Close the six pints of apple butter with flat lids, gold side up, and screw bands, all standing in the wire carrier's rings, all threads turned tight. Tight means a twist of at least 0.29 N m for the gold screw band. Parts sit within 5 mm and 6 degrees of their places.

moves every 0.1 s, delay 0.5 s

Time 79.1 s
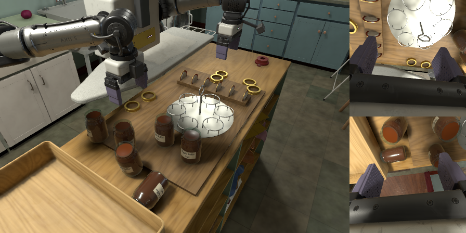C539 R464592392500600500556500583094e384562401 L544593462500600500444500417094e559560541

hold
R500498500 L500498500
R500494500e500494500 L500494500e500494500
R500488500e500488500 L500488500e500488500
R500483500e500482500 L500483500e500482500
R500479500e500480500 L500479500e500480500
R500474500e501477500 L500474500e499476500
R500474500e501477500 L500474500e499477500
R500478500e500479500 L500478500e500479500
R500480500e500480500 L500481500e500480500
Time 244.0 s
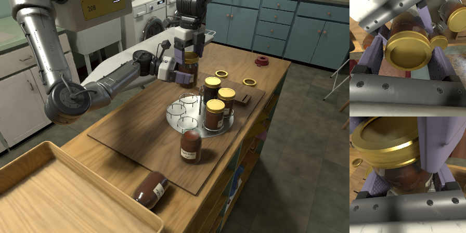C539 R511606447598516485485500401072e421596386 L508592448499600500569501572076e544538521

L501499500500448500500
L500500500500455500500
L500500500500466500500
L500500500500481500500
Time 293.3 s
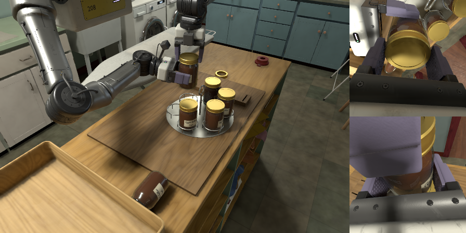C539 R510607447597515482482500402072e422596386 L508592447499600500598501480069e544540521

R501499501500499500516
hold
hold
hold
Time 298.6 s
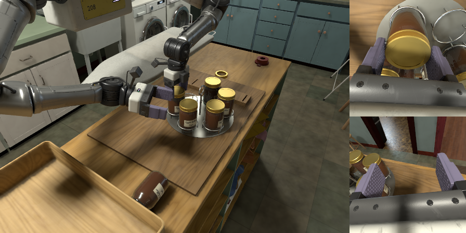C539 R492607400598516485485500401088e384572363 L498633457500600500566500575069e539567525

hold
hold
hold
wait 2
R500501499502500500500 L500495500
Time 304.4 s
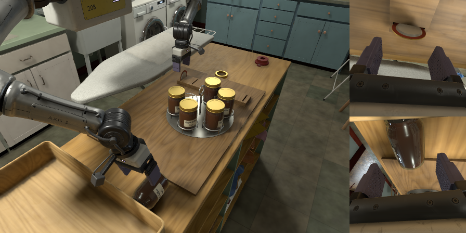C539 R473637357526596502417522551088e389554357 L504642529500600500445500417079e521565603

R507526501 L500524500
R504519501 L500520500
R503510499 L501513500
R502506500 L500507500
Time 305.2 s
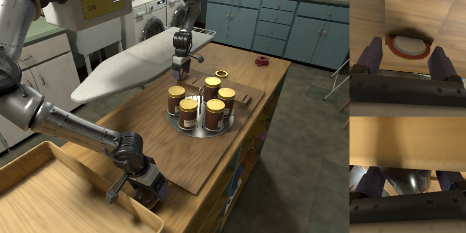C539 R478656357525597503417520551088e399564360 L504654529500600500445500417079e521570601

R500500500
hold
hold
hold
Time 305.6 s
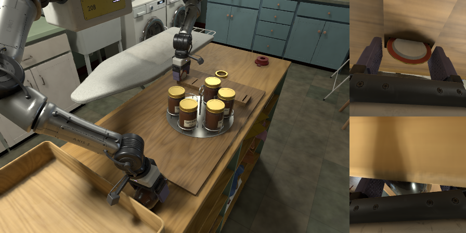C539 R479657357525597503417520552088e400565361 L504655529500600500445500417079e520571600

hold
hold
hold
hold
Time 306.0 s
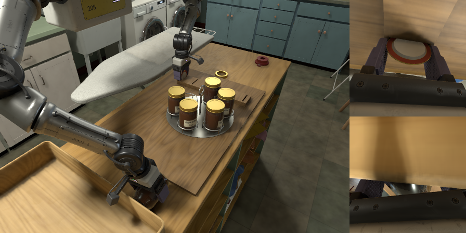C539 R479657357526597503417520552088e400565361 L504655529500600500445500417063e520571600

hold
hold
R500497500 L500497500
R500493500 L500492500
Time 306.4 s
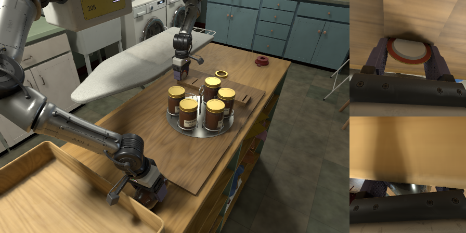C539 R479657357526597503417520552073e400565361 L504655529500600500445500417062e520571600

R502486502499498499500 L500484499499499501500
R504480505498496497500 L500477498499498502500
R506476511497493495500 L500470497497495505500
R507477517496490493500 L500466495495493508500
R509478522494487491500 L502465488493490512500
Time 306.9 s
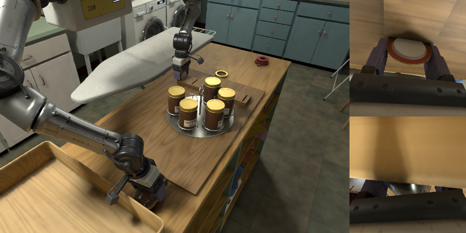C539 R478657357525597503417520552072e400565360 L504653530500600500445500417063e520571601

R510481525492485490500 L504466479492488514500
R510482525492484490500 L506469471492488515500
R510482525492485491500e498496499 L507472467493488515500
R510482526491485491500e498497499 L507473465494488515500
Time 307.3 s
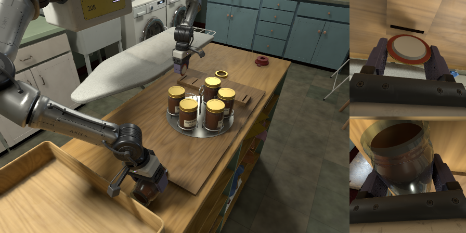C539 R480650361530595502415526545072e398562359 L504644529495600497449495414062e521566603

R510482526490486490500e499500500 L508473464494488516500
R510483526490486490500 L508473464494489517500
R510482526489486490500 L508472464495489517500e512501483
R510482526488486491500 L508472465496489517500
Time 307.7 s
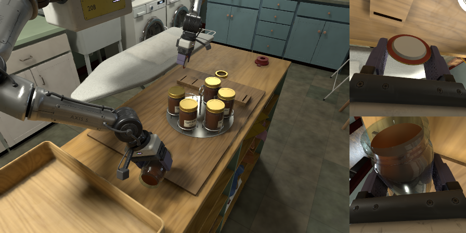C539 R484642372544590499412543520072e394560358 L506628518475595482469475408062e523560604

R510482526488487491500 L508472465496489517500
R510482525488487491500 L507472466496490518500
R509482526487488491500 L508471465497491518500
R510481526487488491500 L508472465498492518500
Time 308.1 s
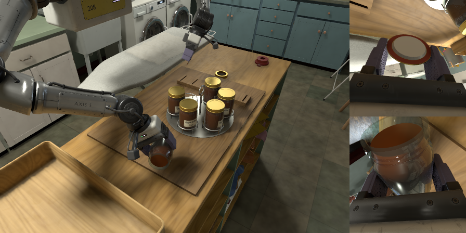C539 R488635383556583496417556495072e394560358 L509617503458585470492463407062e527561597

R510482526486488491500 L508472465498492518500
R509482525486489491500 L509471465498492519500
R509482526486490492500 L509471466498492519500
R509482526485490492500 L508471466499493519500
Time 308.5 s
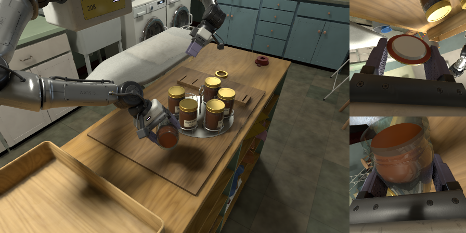C539 R492628394567574494428563469072e396563359 L513605489443571459515460410062e532564589

R510481526484490491500 L508471466499494519500
R509482526484491492500 L507473466500495520500
R509482526484491492500 L505475467500495520500
R510482526484491492500 L497482470500496520500
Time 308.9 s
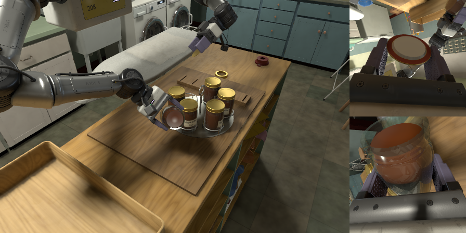C539 R496621405577563491443562446072e400566361 L516593475431553450536465413062e535567578

R510483526484492492500e524504508 L489490474500496520500
R509486527483493492500e526505510 L480499477500497520500e494519483
R509489528483494492500e527508512 L476504480500498520500e492521485
R509493529483494492500e528511516 L477507484500499516500
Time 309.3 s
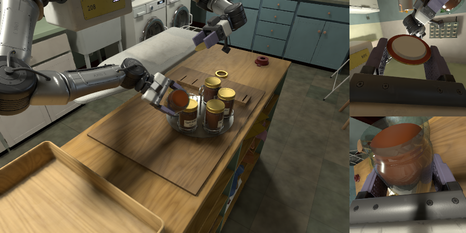C539 R500614416585552489458553426072e407569363 L519582461423532445550477417062e537571566

R510496530482495492500e529511517 L482508487500499512500
R510497530482495492500 L489506491500500506500
R510497530482496493500 L494505496
R509497527484497494500 L498502498500500500500
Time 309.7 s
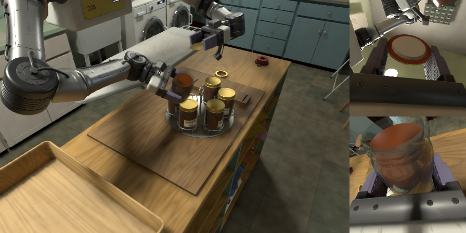C539 R504608427591539487472537411072e417571367 L512580451419509441558493419062e535579558

R508497524486497494500
R506498516490498496500
R504498509494499497500
R501498504
